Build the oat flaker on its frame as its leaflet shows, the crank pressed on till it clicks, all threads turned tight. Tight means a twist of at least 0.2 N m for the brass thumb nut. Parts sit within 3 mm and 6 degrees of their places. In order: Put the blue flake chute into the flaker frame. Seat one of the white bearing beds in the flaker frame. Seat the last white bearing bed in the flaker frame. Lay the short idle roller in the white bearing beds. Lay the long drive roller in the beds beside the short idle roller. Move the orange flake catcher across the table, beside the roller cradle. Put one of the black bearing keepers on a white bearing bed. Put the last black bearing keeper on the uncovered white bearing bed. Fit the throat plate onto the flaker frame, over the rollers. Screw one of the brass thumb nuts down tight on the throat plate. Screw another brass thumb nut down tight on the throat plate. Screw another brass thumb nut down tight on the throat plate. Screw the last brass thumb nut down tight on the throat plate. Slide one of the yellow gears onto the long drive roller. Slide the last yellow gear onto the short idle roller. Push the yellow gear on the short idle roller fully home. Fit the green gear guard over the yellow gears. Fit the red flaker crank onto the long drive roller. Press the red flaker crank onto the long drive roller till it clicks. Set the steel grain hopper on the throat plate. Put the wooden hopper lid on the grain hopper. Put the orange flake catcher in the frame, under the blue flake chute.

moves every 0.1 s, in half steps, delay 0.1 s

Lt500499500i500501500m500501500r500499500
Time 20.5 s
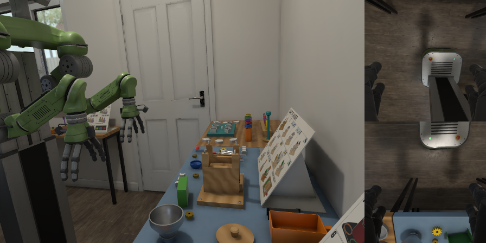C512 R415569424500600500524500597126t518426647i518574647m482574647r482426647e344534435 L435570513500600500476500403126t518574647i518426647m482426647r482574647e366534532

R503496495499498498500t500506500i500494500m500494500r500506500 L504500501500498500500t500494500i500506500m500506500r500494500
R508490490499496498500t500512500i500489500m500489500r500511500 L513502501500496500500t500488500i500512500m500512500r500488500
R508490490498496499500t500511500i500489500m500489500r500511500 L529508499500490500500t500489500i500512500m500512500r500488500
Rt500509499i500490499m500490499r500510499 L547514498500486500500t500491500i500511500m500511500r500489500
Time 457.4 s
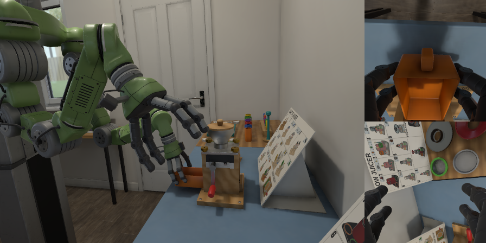C512 R494534353552581472429559539112t518436647i518563647m482563647r482436647e412536398 L493603464529595492526500597073t519546647i518457647m482457647r482545647e408564501

L530498494
L537498492
L543498489
L543498489500500500500
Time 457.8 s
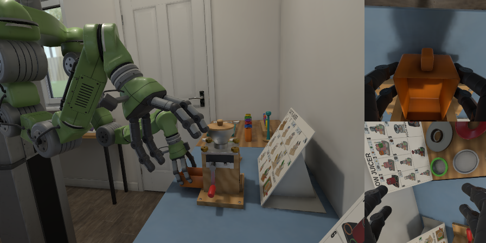C512 R494534353552581472429559539112t518436647i518563647m482563647r482436647e412536398 L499603463529595493526500597073t519546647i518457647m482457647r482545647e413562499

L537500490
L524500496
L510502499
hold
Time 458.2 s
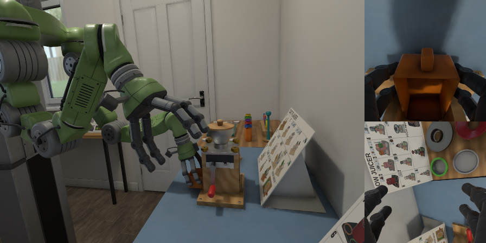C512 R494534353552581472429559539112t518436647i518563647m482563647r482436647e412536398 L507604460528596493526499597073t519546647i518457647m482457647r482545647e420559496

hold
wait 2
Lt500484499i500528495m500528495r500468495
Lt500494500i500510500m500510500r500489500
Lt500501500i500499500m500499500r500501500
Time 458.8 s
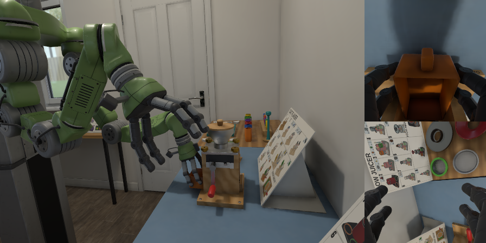C512 R494534353552581472429559539112t518436647i518563647m482563647r482436647e412536398 L507604460529595493526500597074t519546647i518456647m482456647r482546647e420559496

Lt500501500i500499500m500499500r500501500
Lt500502500i500499500m500499500r500501500
Lt500502500i500498500m500498500r500502500
Lt500504500i500494500m500495500r500504500
Lm500495500r500504500
Lt500501500i500496500r500502500
hold
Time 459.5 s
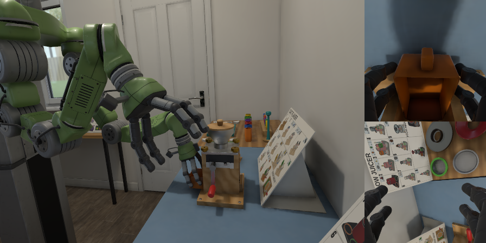C512 R494534353552581472429559539112t518436647i518563647m482563647r482436647e412536398 L507604460529595493526500597086t519551647i518449647m482450647r482551647e420559496

Lt500501500i500498500m500498500r500501500
L492500502t500503500i500497500m500497500r500503500
L485500506
L473500509
L462500512
